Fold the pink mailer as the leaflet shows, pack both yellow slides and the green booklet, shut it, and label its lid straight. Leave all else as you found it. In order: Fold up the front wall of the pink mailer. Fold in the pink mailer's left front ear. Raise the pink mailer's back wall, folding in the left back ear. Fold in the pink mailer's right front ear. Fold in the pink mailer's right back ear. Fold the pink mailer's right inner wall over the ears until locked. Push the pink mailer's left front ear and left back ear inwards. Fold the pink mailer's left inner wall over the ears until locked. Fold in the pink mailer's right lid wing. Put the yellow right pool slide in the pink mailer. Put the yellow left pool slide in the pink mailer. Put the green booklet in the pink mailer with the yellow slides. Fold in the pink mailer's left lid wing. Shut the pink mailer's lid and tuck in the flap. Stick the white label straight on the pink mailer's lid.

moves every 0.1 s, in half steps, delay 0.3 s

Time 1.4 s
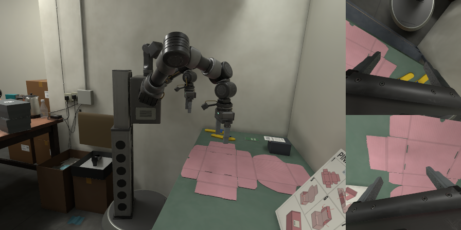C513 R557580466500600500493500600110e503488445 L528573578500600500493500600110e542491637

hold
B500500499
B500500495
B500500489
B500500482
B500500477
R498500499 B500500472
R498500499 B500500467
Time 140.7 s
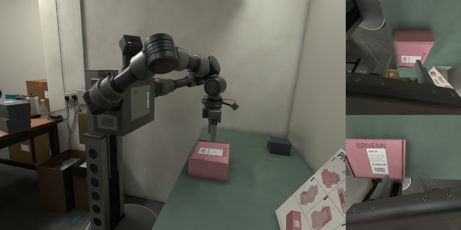C513 R544572451502600507493507400070e488492418 L555573534483587454587492452060e551522626

hold
hold
hold
hold
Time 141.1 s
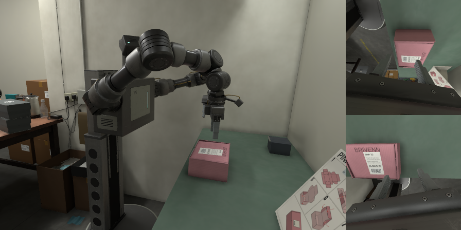C513 R545569447502600507492507401070e487491417 L555572534483587454587492452060e551522626

L500498500
L500498500
hold
hold
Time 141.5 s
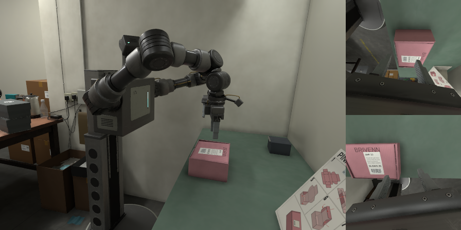C513 R545569447502600507492507401070e487491417 L555572534483587454587492452060e551522626

hold
hold
hold
hold
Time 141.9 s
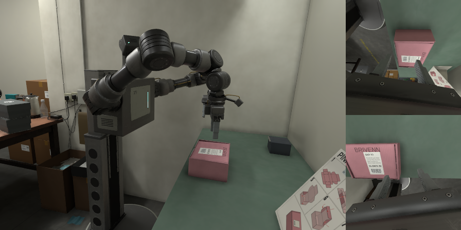C513 R545569447502600507492507401070e487491417 L555572534483587454587492452060e551521625

L500500500
hold
hold
hold
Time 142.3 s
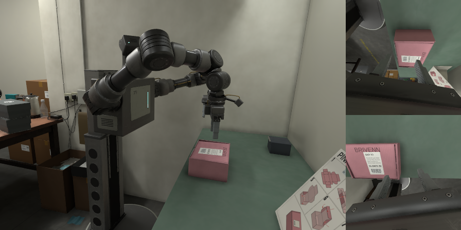C513 R545569447502600507492507401070e487491417 L555572534483587454587492452060e551521625

done
